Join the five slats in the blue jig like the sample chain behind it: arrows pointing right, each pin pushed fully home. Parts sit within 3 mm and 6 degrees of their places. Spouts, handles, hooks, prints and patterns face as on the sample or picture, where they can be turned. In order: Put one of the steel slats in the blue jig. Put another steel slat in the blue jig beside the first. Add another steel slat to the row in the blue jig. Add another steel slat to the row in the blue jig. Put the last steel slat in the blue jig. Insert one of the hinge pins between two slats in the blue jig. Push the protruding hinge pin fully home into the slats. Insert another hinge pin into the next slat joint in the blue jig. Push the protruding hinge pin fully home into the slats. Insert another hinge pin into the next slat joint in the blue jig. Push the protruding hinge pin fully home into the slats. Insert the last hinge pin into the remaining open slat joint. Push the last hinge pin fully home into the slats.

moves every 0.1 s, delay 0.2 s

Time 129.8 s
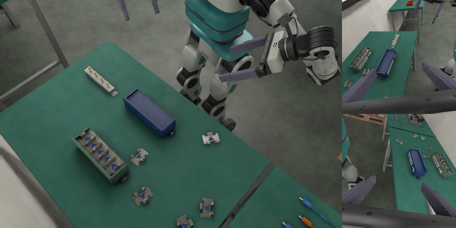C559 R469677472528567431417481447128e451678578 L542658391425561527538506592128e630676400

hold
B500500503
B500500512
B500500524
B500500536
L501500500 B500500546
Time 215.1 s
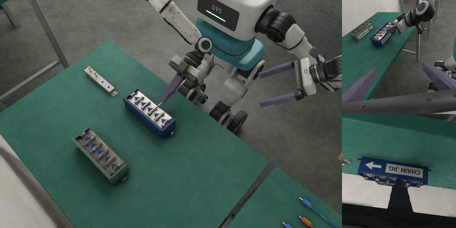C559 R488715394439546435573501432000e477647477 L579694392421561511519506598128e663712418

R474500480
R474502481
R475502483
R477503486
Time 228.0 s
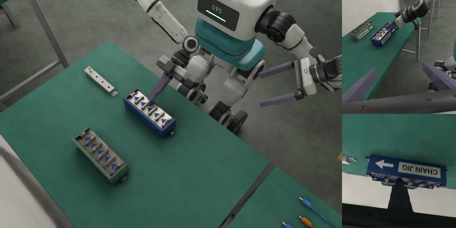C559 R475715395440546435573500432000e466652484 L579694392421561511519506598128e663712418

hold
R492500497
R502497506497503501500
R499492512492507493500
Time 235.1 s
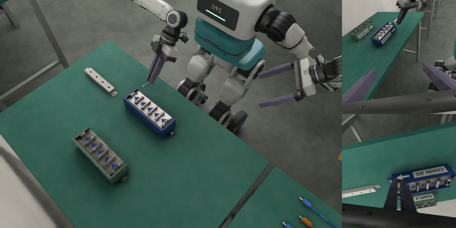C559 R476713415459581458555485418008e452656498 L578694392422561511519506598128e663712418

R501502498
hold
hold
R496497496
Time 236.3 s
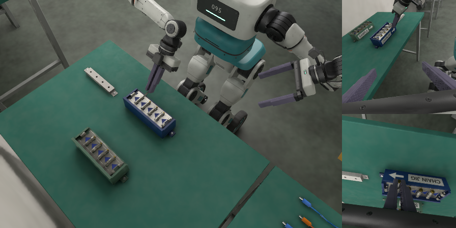C559 R474716407459581458572500431008e455656494 L578694392422561511519506598128e663712418

R488499492501500499500
R488499492
R489500494499501500500
R490500494
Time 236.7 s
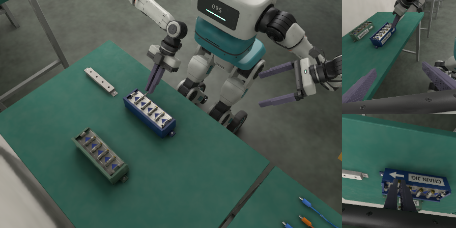C559 R474716407458579455573501432008e454656494 L578694392421561511519506598128e663712418

hold
R490500494498501502510
R493500496498501502507
R497500498
hold
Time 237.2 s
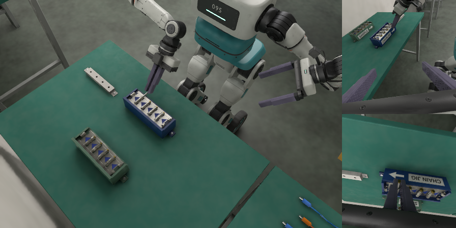C559 R474716407459579455573500432008e454656495 L578694392421561511519506598128e663712418

R497500498
hold
hold
hold
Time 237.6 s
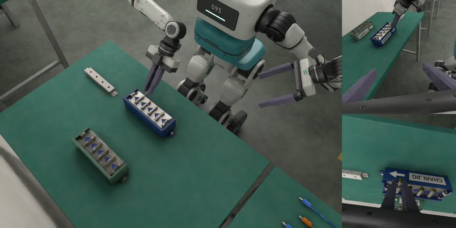C559 R473716406457578455572500431015e454656494 L578694392422561511519506598128e663712418

hold
R507497507495500505500
R513495513491500510485
R510496509489500511500
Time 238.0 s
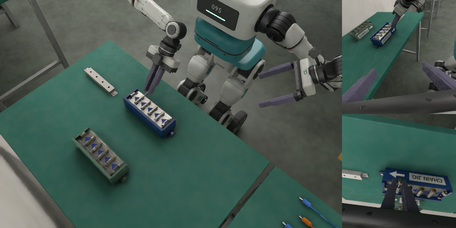C559 R473716406457578454572500431015e454656494 L578694392422561511519506598128e663712418

R503498502489501510500
R499500499490501509500
R499500499490500509500
R499500499490500510500
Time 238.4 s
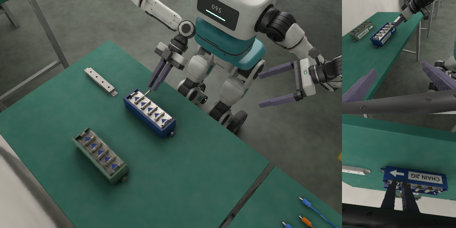C559 R476715410445561443572500431015e456655493 L578694392422561511519506598128e663712418

R499500499491500509500
R500500499495500505500
R500500500498500502500
hold
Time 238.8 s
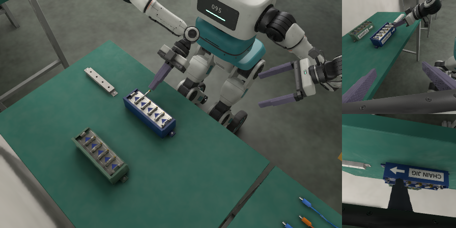C559 R476715409438546436572500431000e458657489 L578694392422561511519506598128e663712418

hold
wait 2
R497500497
R493499494
R491499493
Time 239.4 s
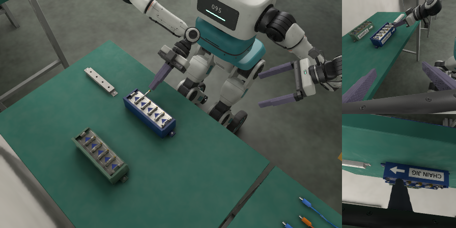C559 R476715409438544435572500431000e458658489 L578694392422561511519506598128e663712418

R490499493
R486500491
R483500489
R483500489
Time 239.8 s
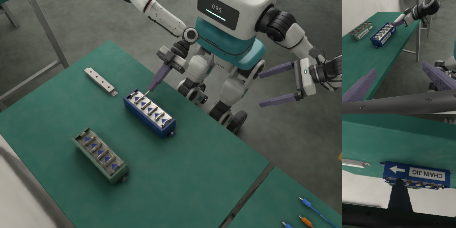C559 R475715408438544435573500431000e458657490 L578694392421561511519506598128e663712418

R484500490
hold
hold
R483501488
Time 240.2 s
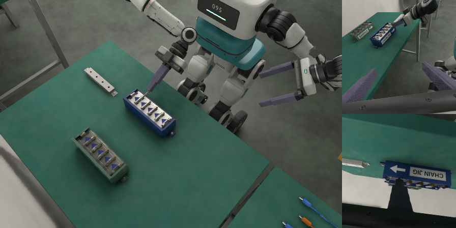C559 R474715407439545435573500432000e457657491 L579694392421561511519506598128e663712418

R481501485
R479501483
R477501481
R476502481
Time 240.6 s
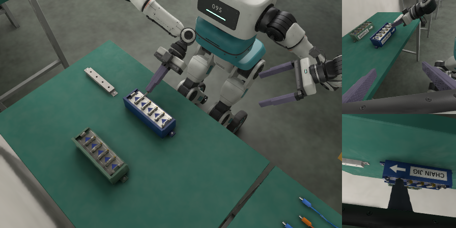C559 R473715406439546435573500432000e457657491 L579694392421561511519506598128e663712418

R476502482
R478502484
R479502487
R481502488
